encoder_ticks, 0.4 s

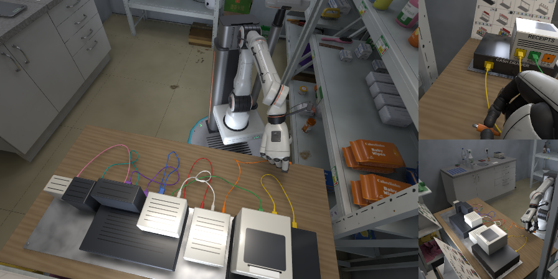R joints 7 -22 116 -6 52 17, 550 9 69, 20 39 -90, 85 -52 -4, 0, tips 25 52 155, 27 77 157, 9 64 89, -14 60 80, -31 59 72. Torso joints 175. Base. Camera 854 -434 810, -54 18 -82, 24 97 5
2129,1799,3365,1974,2634,2237,0,25,52,155,27,77,157,9,64,89,-14,60,80,-31,59,72,175,0,0,2048

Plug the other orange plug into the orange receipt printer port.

2107,1805,3300,1787,2724,2499,0,28,74,143,30,57,144,9,64,89,-14,61,79,-30,59,72,175,0,0,2048
